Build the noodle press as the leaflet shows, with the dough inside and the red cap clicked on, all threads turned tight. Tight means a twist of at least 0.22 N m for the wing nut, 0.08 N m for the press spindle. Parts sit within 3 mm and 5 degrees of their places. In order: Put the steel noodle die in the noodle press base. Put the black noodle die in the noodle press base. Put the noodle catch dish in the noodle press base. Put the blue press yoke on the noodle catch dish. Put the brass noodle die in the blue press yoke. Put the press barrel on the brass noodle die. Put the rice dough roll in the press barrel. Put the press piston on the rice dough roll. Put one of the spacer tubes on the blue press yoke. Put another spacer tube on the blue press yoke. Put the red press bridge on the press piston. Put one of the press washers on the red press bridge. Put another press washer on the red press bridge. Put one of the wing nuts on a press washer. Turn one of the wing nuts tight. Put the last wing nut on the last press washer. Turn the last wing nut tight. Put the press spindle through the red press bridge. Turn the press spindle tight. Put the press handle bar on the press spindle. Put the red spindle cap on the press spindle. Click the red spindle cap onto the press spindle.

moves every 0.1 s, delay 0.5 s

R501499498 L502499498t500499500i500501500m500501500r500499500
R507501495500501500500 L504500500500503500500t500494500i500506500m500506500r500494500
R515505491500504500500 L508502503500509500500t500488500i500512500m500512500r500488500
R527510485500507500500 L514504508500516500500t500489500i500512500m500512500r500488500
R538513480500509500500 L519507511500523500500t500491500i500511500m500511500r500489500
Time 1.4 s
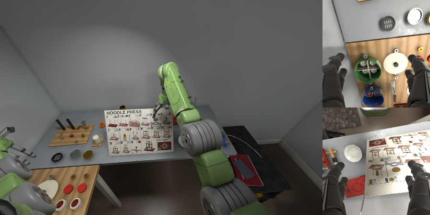C540 R510620375500600500400500505126t518426647i518574647m482574647r482426647e532576303 L324644323500600500600500494126t518574647i518426647m482426647r482574647e388595281 E503540

R546516476500511500500 L522509514500528500500t500494500i500511500m500511500r500489500
R551519473500513500500 L524510516501531500500t500495500i500511500m500511500r500489500
R552520472499514500500 L525511517501533500500t500495500i500511500m500511500r500489500
R553521471499514500500 L525512517500533500500t500493500i500510500m500510500r500490500
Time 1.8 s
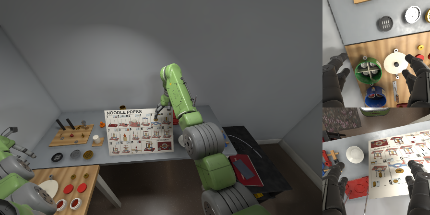C540 R516622372500600500401500511126t518426647i518574647m482574647r482426647e536579300 L326646325500600499598500482110t518563647i518437647m482437647r482563647e390597282 E503540

R552521470499514500500 L525512517500533500500t500492500i500504500m500504500r500496500
R552522470499513499500 L525511517500533500500t500491500i500504500m500504500r500496500
R551522470499513499500 L524512516500533500500t500501500i500502500m500502500r500498500
R551522469499514500500 L524511517500533500500t500493500i500518498m500518498r500482498
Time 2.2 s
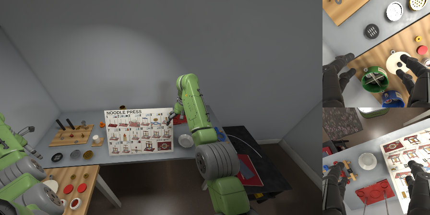C540 R535630362500600501404499528126t518426647i518574647m482574647r482426647e545590288 L335650332500600500581500442090t518556647i518450647m482450647r482550647e395603285 E503540

R550522468499514500500 L525512517500534500500t500500499i500501500m500501500r500499500
R549522467499514499500e513525477 L525511517501533500500t500496500e508506505
R549520465500514499500 L524511517501533500500t500498500
R549517464500514500500 L524512517500533500500t500498500
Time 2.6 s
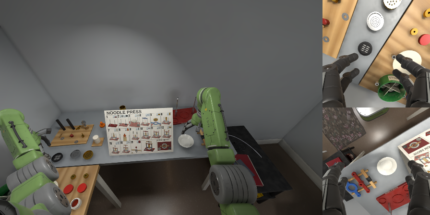C540 R556639350500600501411500546126t518426647i518574647m482574647r482426647e554599276 L345656339500600500545500411076t518547647i518456647m482456647r482544647e401608288 E503540

R549514462499513500500 L521517515500529500500
R548512462499513499500 L518524512500523500500
R547510461499514499500 L511526507501515500500
R548509460499514499500 L505523502
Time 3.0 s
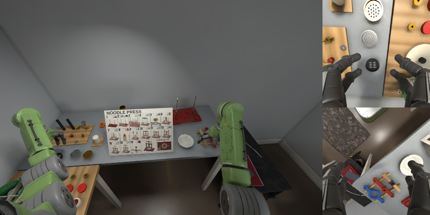C540 R576648337500600501422499563126t518426647i518574647m482574647r482426647e560609265 L355661347500600500498500400070t518544647i518458647m482458647r482542647e406611291 E503540

R546507461499513500500 L501515500
R543505463500512500500 L501506499500500501500
R536503469500510499500 L501500499
R527502477499508499500
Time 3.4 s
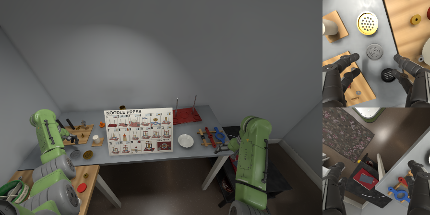C540 R596653321500600500436499577126t518426647i518574647m482574647r482426647e563614255 L362671353500600500464500407070t518543647i518457647m482457647r482543647e410614293 E503540

R516502486
R507501494
hold
hold
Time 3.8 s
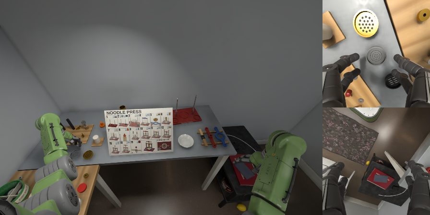C540 R613655307499600501450499587126t518426647i518574647m482574647r482426647e566615250 L362675353500600500463500407071t518543647i518457647m482457647r482543647e410615293 E503540

R500499499500501500500
hold
R501500499 L501498498
L502497498
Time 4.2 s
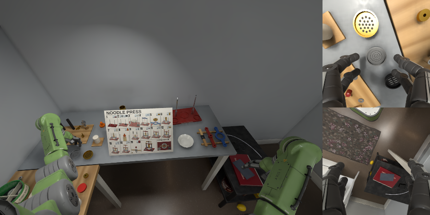C540 R617656303500600500454500589126t518426647i518574647m482574647r482426647e567615250 L362675353500600500463500407071t518543647i518457647m482457647r482543647e410615293 E503540

hold
hold
R501500498 L500500499t500499500
R505500492500502500500 L501507499t500495500i500505500m500505500r500495500
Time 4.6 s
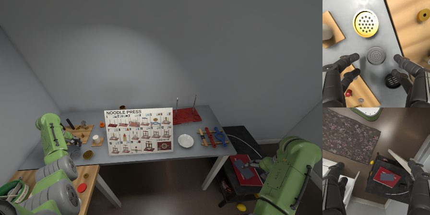C540 R617656303500600500454500589126t518426647i518574647m482574647r482426647e567615250 L362675353500600500463500407071t518543647i518457647m482457647r482543647e410615293 E503540

R510499484500505500500 L501514499500500499500
R516499474500509500500 L502519499t500495500
R521500465500512500500 L501520499t500495500i500505500m500505500r500495500
R526500458500514500500 L501516499t500495500i500505500m500505500r500495500
R529500455500516500500 L501509499t500495500i500505500m500505500r500495500
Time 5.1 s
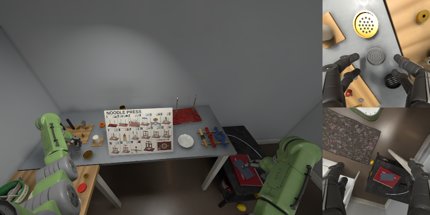C540 R618656303500600500454500589126t518426647i518574647m482574647r482426647e567615250 L362675353500600500463500407070t518543647i518457647m482457647r482543647e411615293 E503540

R530501453500517500500 L501504499t500495500i500505500m500505500r500495500
R529501454499516500500 Lt500495500i500505500m500505500r500495500
R527500457499515499500 Lt500495500i500505500m500505500r500495500
R524499462499513499500 Lt500495500i500506500m500506500r500494500
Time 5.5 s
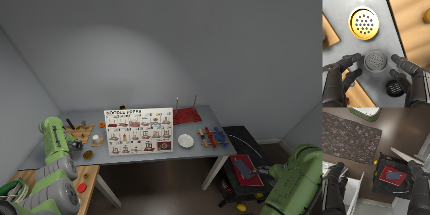C540 R625655291500600500467500595126t518426647i518574647m482574647r482426647e567616245 L362683353501600500463500407057t518536647i518463647m482463647r482537647e410615293 E503540

R519499470500510500500 Lt500500499i500501500m500501500r500498500
R513500478500507500500 Lt500493498i500511497m500511497r500490497
R507500488499504499500 L501495499t500485496i500521494m500521494r500480494
L500490499t500480494i500528490m500529490r500472490
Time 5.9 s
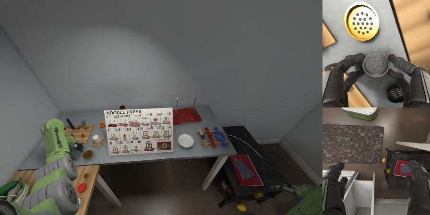C540 R637656273499600500490500600126t518426647i518574647m482574647r482426647e571616242 L362685353501600500463500407046t518531647i518469647m482468647r482531647e410615293 E503540

L500480498
R500500499500500500500 L500472496m500527491
L499461488m500526491
L499455479
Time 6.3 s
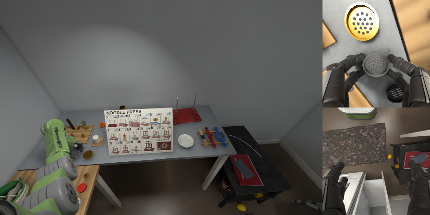C540 R644656262500600501504499600126t518426647i518574647m482574647r482426647e573616241 L362685353501600500463500407043t519529646i518471647m482470647r482529647e410615293 E503540

L498451472500501500500
R501500499e500499500 L497452468e497505488
Re501500501 L496459470e496500490
L496466473
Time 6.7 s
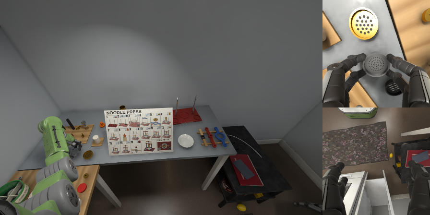C540 R644655261500600500505500600126t518426647i518574647m482574647r482426647e574616240 L362677352501600500463500407040t519527646i518472646m482471646r482528646e411617291 E503540

L497469476
L498470473499501499500
L498468470
L499472472
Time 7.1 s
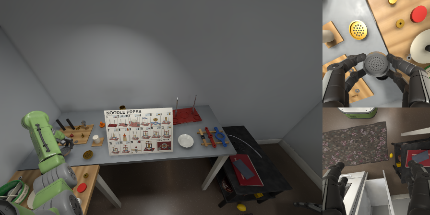C540 R644655261500600500505500600126t518426647i518574647m482574647r482426647e573615241 L361657341500600501463501407039t519527646i518472646m482472646r482529646e410618286 E503540

L499479479
L500488488
hold
L500499499
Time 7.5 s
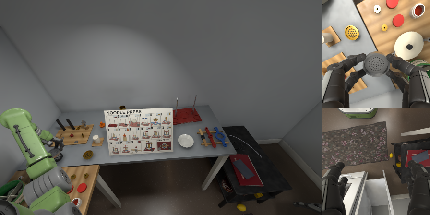C540 R644656261500600500505500600126t518426647i518574647m482574647r482426647e574616240 L360645330500600500462500408039t519527646i518472646m482472646r482528646e412609279 E503540

hold
hold
hold
R501500498
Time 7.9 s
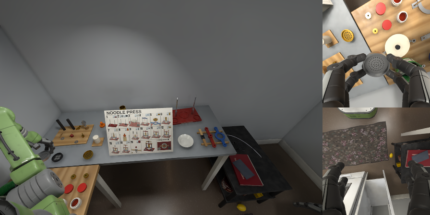C540 R644656262500600500505500600126t518426647i518574647m482574647r482426647e573616241 L359638324500600500462500408039t519527646i518472646m482472646r482528646e413603276 E503540

R501500497
hold
hold
hold
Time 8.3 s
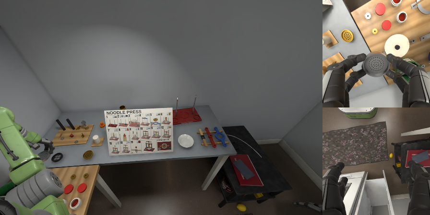C540 R644656261500600500505500600126t518426647i518574647m482574647r482426647e574616241 L359638323501600500462500408039t519527646i518472646m482472646r482528646e413603275 E503540

R501499499 L500497499
R501494499e501494500 L500493499e501494500
R501487499e501487500 L501486499i501525491m501526491r501473490e501487500
R500480499e500480500 L501479498e501480500
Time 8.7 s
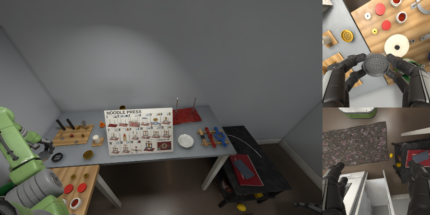C540 R644656261500600500505500600126t518426647i518574647m482574647r482426647e574616241 L359638323501600500462500408039t519527646i518472646m482472646r482528646e413603276 E503540

R500475499e500476500 L501473498i501525491m501526491r501473490e501475500
R501472499e501473500 L500470498i501526491m501526491r501473491e500472500
R501474499e501474500 L500472499i501526491m501526491r501473491e500473500
R500476499e501476500 L501474499i501526491m501526491r501473491e500475500
R500477499e500477500 L501475499i501525492m501526491r501473491e501477500
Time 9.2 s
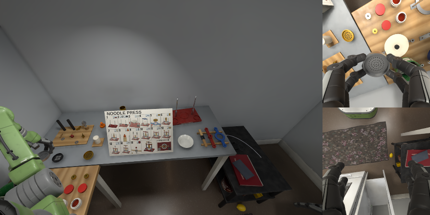C540 R644655261500600500505500600126t518426647i518574647m482574647r482426647e574615241 L359638323501600500462500408040t519527646i518472646m482471646r482528646e413601275 E503540

R500477499e500477500 L501476499i501525492m501526491r501473491e500477500
R501477499e501477500 L500476499i501526491m501526491r501473491e500477500
R501479499e501478500 L500477499i502526491m502526491r502473491e500478500
R501479499e500479500 L500478499i502526492m502526491r502473491e500479500
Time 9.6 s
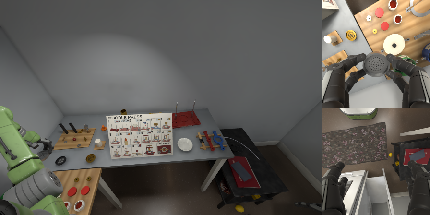C540 R644654261500600500505500600126t518426647i518574647m482574647r482426647e574614241 L359636323501600500462500408039t519527646i518472646m482471646r482528646e413600276 E503540

R500483499e500482500 L501482499i502525492m502526491r502473491e501483500
R500489499e499487499 L501488499i502525492m502526491r502473491e501488499
Li502526491m502526491r502473491
Li502526491m502526491r502473491
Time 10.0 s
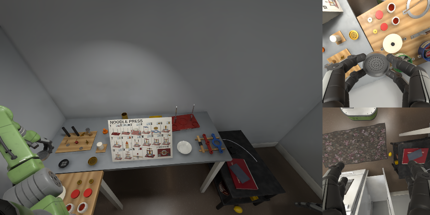C540 R644654261500600500505500600126t518426647i518574647m482574647r482426647e574614241 L359636323501600500462500408039t519527646i518472646m482471646r482528646e413600276 E503540

Li502526491m502526491r502473491
Li502526491m502526491r502473491
R501500498 Li502526491m502526491r502473491
Li502526491m502526491r502473491 B501499498
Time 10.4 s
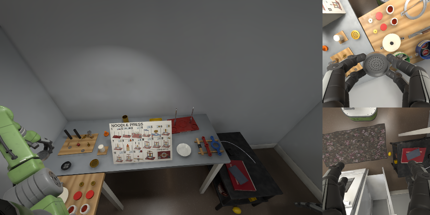C540 R644655261500600500505500600126t518426647i518574647m482574647r482426647e574615241 L359637323501600500462500408040t519527646i518472646m482471646r482528646e413602276 E503540

Li502526491m502526491r502473491 B505494493
Li502526491m502526491r502473491 B511487485
L503498500500500501500i502526491m502526491r502473491 B518479477
Li502526491m502526491r502473491 B524472468
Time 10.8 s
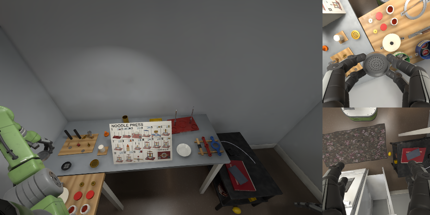C540 R644655261500600500505500600126t518426647i518574647m482574647r482426647e574615241 L359637323501600500462500408040t519527646i518472646m482471646r482528646e413602275 E503540

Lt498482494i502526491m502526491r502473491 B530465461
Li502526491m502526491r502473491 B534460454
Li502526492m502526491r502473491 B538455449
Li502525492m502526491r502473491 B541451444
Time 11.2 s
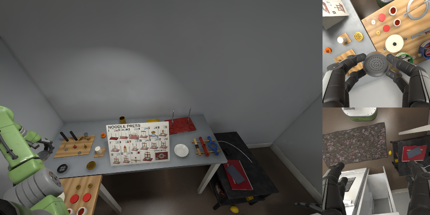C540 R645654262501600500505500600126t518426647i518574647m482574647r482426647e576615242 L360638324501600500462501408040t519527646i518472646m482471646r482528646e416602277 E503540

Li502526492m502526491r502473491 B543448441
R501500498 Li502526491m502526491r502474491 B544445438
Li502526491m502526491r502474491 B545444437
Li502526491m502526491r502474491 B545444438
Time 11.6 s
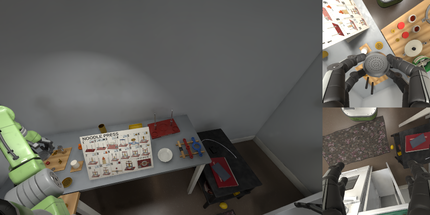C540 R645655261500600500505500600126t518426647i518574647m482574647r482426647e574615240 L360637323500600500462500408040t518528646i518472646m482471646r482528646e414602275 E503540

Li502526491m502526491r502474491 B544446440
Li502526491m502526491r502474491 B542449442
Li502526491m502526491r502474491 B539453446
Li502526491m502526491r502474491 B535457451
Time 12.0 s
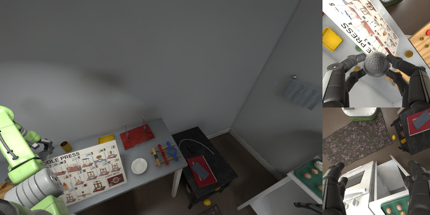C540 R645655261501600500505500600126t518426647i518574647m482574647r482426647e575615240 L360638323500600500462500408040t518528646i518472646m482471646r482528646e414602275 E503540

Li502526491m502526491r502474491 B532462457
Li502526491m502526491r502474491 B527468463
Li502526491m502526491r502474491 B522475471
Li502526491m502526491r502474491 B515482479
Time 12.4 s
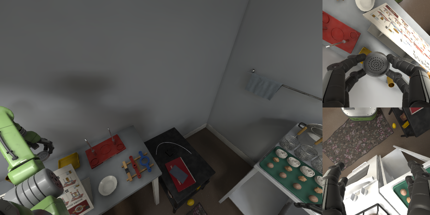C540 R644655260500600500505500600126t518426647i518574647m482574647r482426647e572615239 L359637322500600500462500408040t518528646i518472646m482471646r482528646e412602274 E503540

Li502526491m502526491r502474491 B509490488
Li502526491m502526491r502474491
Li502526491m502526491r502474491
Li502526491m502526491r502474491
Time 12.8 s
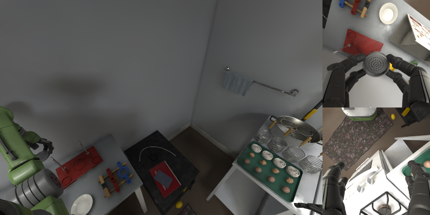C540 R643655260500600500505500600126t518426647i518574647m482574647r482426647e572615239 L359637322500600500462500408040t518528646i518472646m482471646r482528646e412602274 E503540

Li502526491m502526491r502474491
Li502526491m502526491r502474491
Li502526491m502526491r502474491
Li502526491m502526491r502474491
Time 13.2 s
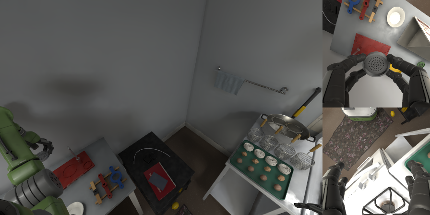C540 R643655260500600500505500600126t518426647i518574647m482574647r482426647e572615240 L359637322500600500462500408040t518528646i518472646m482471646r482528646e412602274 E503540

Li502526491m502526491r502474491
Li502526491m502526491r502474491
Li502526491m502526491r502474491
Li502526491m502526491r502474491
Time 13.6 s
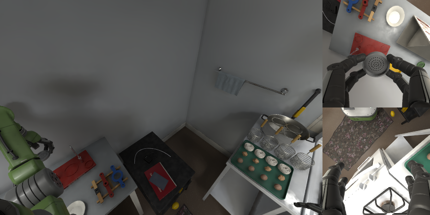C540 R644655261500600500505500600126t518426647i518574647m482574647r482426647e574615241 L359637323500600500462500408040t518528646i518472646m482471646r482528646e413602276 E503540

L499505498i502526491m502526491r502474491
L497514498i502526491m502526491r502474491
L493526496i502526491m502526491r502474491e498515497
L489535494i502526491m502526491r502474491e499515495
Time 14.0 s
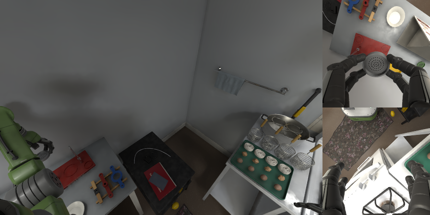C540 R644655261500600500505500600126t518426647i518574647m482574647r482426647e573615241 L359637323500600500462500408040t518528646i518472646m482471646r482528646e413602275 E503540

L486543491i502526491m502526491r502474491
L485548490i502526491m502526491r502474491
L484551489i502526491m502526491r502474491
L484552489i502526491m502526491r502474491
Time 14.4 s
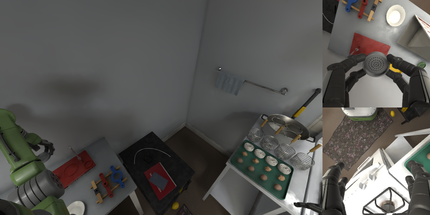C540 R644655261500600500505500600126t518426647i518574647m482574647r482426647e573615241 L357643323500600500462500408040t518528646i518472646m482471646r482528646e412606275 E503540

L485552488i502526491m502526491r502474491
L486551488i502526491m502526491r502474491
L486551488i502526491m502526491r502474491
L486549489i502526491m502526491r502474491
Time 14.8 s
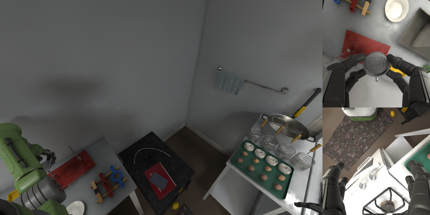C540 R644654261500600500505500600126t518426647i518574647m482574647r482426647e574615241 L351663319501600500462500408040t518528646i518472646m482471646r482528646e411615273 E503540

L488545491i502526491m502527491r502474491
L492539494i502526491m502527491r502474491
L496529497i502526491m502526491r502474491
L499520498i502526491m502526491r502474491
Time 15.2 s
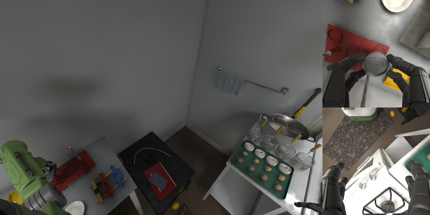C540 R644654261500600500505500600126t518426647i518574647m482574647r482426647e574615241 L345685315501600500462500408040t518528646i518472646m482471646r482528646e408622271 E503540

L501510499i502526491m502526491r502474491
L502503499500501501500i502526491m502526491r502474491
Li502526491m502526491r502474491
Li502526491m502526491r502474491
